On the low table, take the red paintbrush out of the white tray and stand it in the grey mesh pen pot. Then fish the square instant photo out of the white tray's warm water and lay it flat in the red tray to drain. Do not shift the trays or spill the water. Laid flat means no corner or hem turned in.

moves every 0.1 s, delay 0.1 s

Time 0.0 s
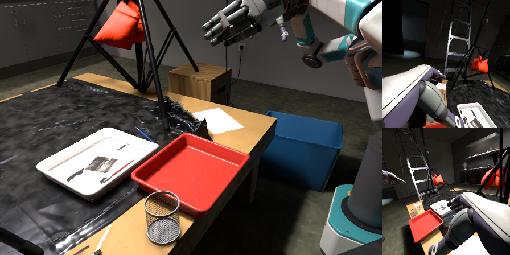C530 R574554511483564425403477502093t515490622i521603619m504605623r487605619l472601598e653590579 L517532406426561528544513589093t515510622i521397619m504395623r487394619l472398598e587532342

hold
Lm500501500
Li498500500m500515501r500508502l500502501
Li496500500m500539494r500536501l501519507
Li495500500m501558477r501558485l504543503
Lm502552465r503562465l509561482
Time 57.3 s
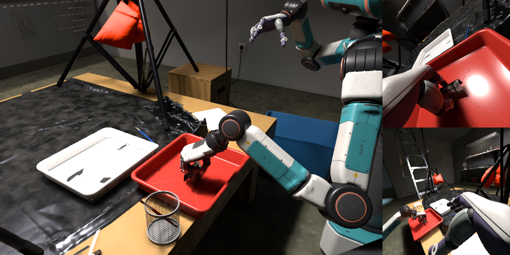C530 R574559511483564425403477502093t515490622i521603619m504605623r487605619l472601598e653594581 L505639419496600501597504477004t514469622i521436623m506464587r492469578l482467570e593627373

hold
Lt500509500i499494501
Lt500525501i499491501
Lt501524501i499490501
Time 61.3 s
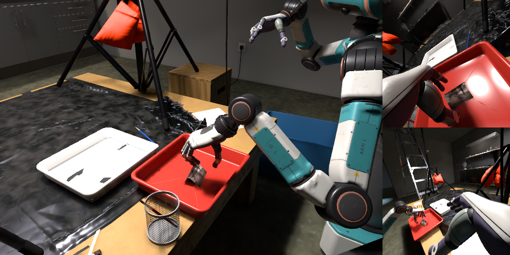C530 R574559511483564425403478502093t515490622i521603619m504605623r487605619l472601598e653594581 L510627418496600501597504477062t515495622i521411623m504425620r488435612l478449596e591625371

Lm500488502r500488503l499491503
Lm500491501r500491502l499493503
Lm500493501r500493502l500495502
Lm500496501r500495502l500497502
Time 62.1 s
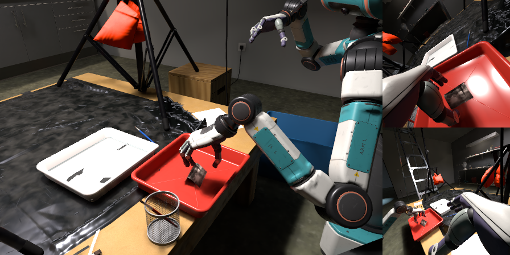C530 R574559511483564425403478502093t515490622i521603619m504605623r487605619l472601598e653594581 L510627418496600501597504477069t515495622i521411623m504410623r488418618l476437603e591625371

Lr499495501l500494501
hold
Lr500496501l500491501
Lr500496501l500495501
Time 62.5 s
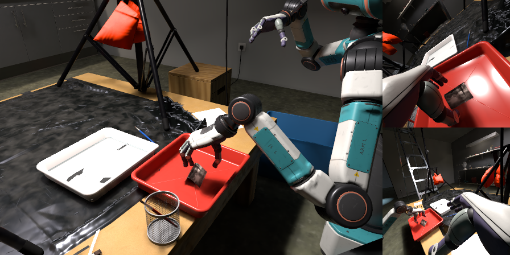C530 R574559511483564425403478502093t515490622i521603619m504605623r487605619l472601598e653594581 L510627418496600501597504477069t515495622i521411623m504410623r487413619l476431604e591625371

hold
Ll499497501
Ll499497501
Ll499497501
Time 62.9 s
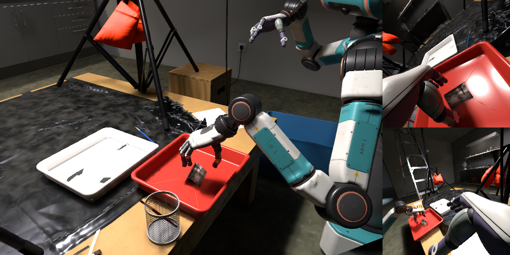C530 R574559511483564425403478502093t515490622i521603619m504605623r487605619l472601598e653594581 L510627418496600501597504477070t515495622i521411623m504410623r488410620l475427605e591625371

Ll500496500
Ll500496500
Ll500496500
hold
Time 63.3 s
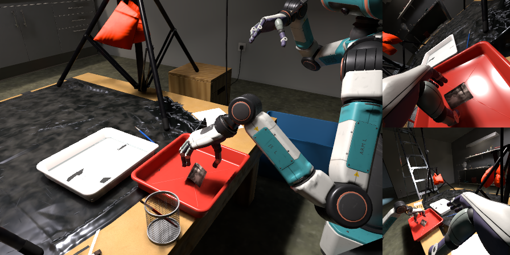C530 R574559511483564425403478502093t515490622i521603619m504605623r487605619l472601598e653594581 L510627418496600501597504477070t515495622i521411623m504410623r488410620l475423605e591625371

L503502502501502498500l499497500
L506506503501504496500l499497500
L507508504501505494500
L508509504502505493500l500498500
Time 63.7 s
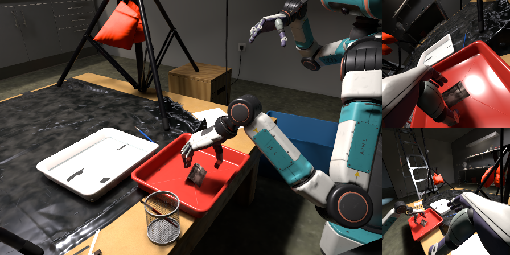C530 R574559511483564425403478502093t515490622i521603619m504605623r487605619l472601598e653594581 L512629419500600502596500473070t515495622i521411623m504410623r488410620l474419605e591625371

L506510503501504495500l500498500
L504513502501503498500l500498500
L502515501l499497500
L500515500500500500500l499497500
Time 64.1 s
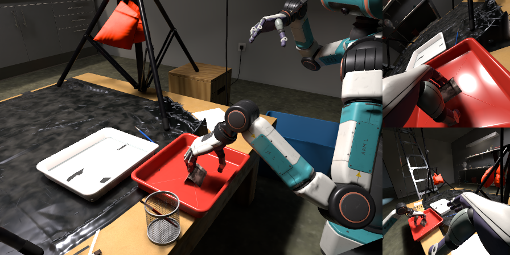C530 R574559511483564425403478502093t515490622i521603619m504605623r487605619l472601598e653594581 L514635420506600504594495467069t515495622i521410623m504410623r488410620l474416605e594626371

L500516499l499496499
L500516500l499494498
L500514500
L501512500m500498501
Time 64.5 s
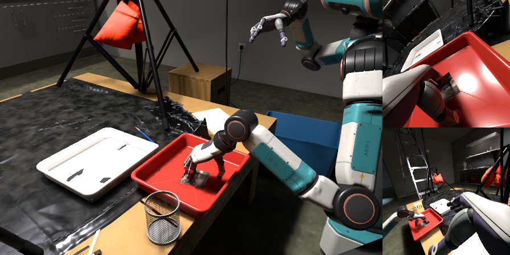C530 R575558511483564425403477502093t515490622i521603619m504605623r487605619l472601598e653593581 L514640420504600503595497468069t515495622i521411623m504412622r488410620l472410604e597627372

L502512499
L502510499m499497502
L502502500m499498502
L501494499m498499502
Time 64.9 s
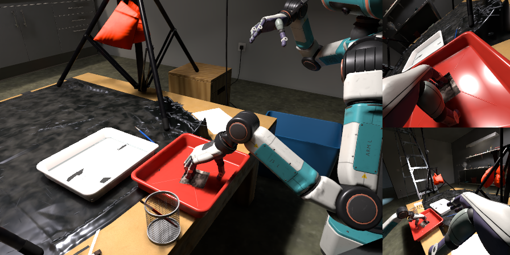C530 R575559511483564425403477502093t515490622i521603619m504605623r487605619l472601598e653594581 L514640420503600504595498468069t515495622i521410623m504412622r488410620l472409604e598628372

L499488494m499497501
L497485489500500498500m500498500
L496493487m501499500
L496503487
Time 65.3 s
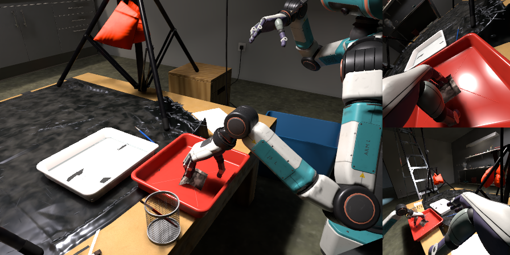C530 R574559511483564425403477502093t515490622i521603619m504605623r487605619l472601598e653594581 L513636417506600503594495468070t515495622i521410623m503409623r488410620l472409604e595626370

L498511491
L499514497
L500514500
L501513500m500499500
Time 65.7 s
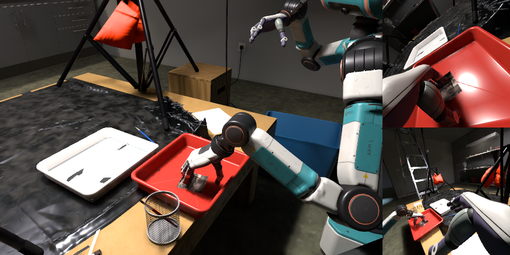C530 R575558511483564425403477502093t515490622i521603619m504605623r487605619l472601598e653593581 L512640414506600503595496468069t515495622i521410623m504411623r488410620l472409604e597626370

L502513500m500497500
L502510500m500494501
L502502500m500495501
L502493501m500497501
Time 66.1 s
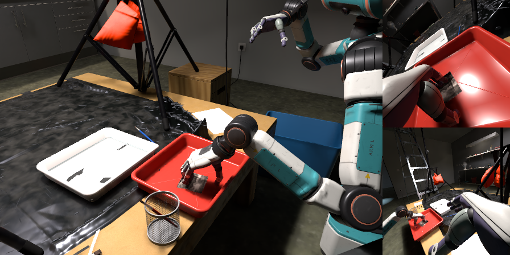C530 R575559511483564425403477502093t515490622i521603619m504605623r487605619l472601598e653594581 L512640414503600503595498468069t515495622i521410623m504412622r488410620l472409604e599626370

L503487505m499497501
L504485511m500499501e488499503
L506490519m500500501
L508497524m500501500
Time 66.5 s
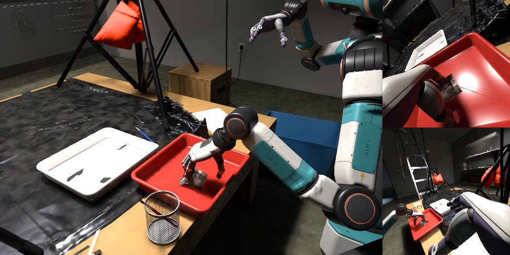C530 R574559511483564425403478502093t515490622i521603619m504605623r487605619l472601598e653594581 L514635419506600503595495468071t515495622i521410623m504408623r488410620l472409604e594626371

L507502521
L505506515
L503511508
L501515503
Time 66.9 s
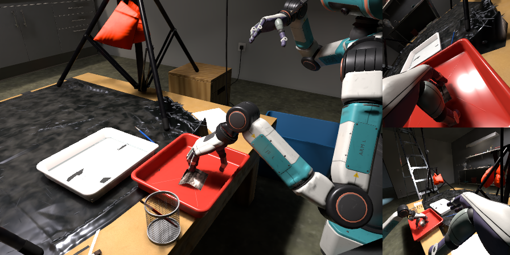C530 R574559511483564425403477502093t515490622i521603619m504605623r487605619l472601598e653593581 L516637426506600503594495468070t515495622i521410623m504409623r488410620l472409604e593627373

L500515500
L501513499
Lm501498501
L502512499m501499502
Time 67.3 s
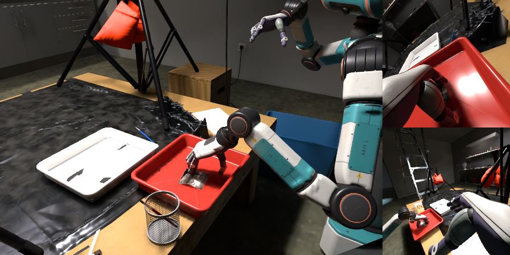C530 R575558511483564425403477502093t515490622i521603619m504605623r487605619l472601598e653594581 L516640426503600503595498468069t515495622i521410623m504412621r488410620l472409604e597628374

Lm501501502
Lm500502502
Lm500503502
Lm499503502
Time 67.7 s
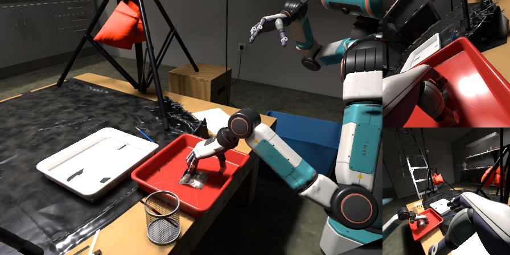C530 R575559511483564425403477502093t515490622i521603619m504605623r487605619l472601598e653594581 L515640426502600504595499468068t515495622i521410623m505413622r488410620l472409604e597629374

L503510499m499503502
L503502499
L502493499m499503502
L501481499m499501502
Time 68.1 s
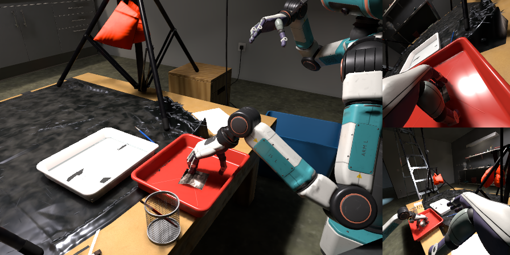C530 R574559511483564425403478502093t515490622i521603619m504605623r487605619l472601598e653594581 L516640426504600503595497467068t515495622i521410623m504413623r488410620l472409604e597629373

L499470499m500497500
L497472499501500503500m501495499
L495477499501500508500
L493481498502500511500
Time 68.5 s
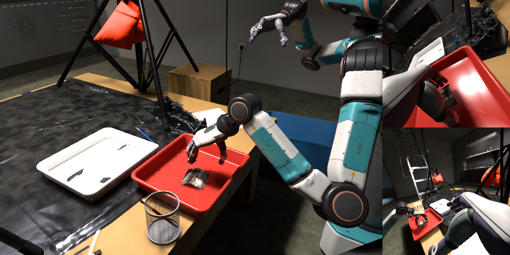C530 R574559511483564425403477502093t515490622i521603619m504605623r487605619l472601598e652593581 L515629426502600504595500468069t515495622i521410623m504411623r488410620l472409604e590626372

L491484498502500513500
L491486498502499513500
L492487498502499512500
L493489498502500511500
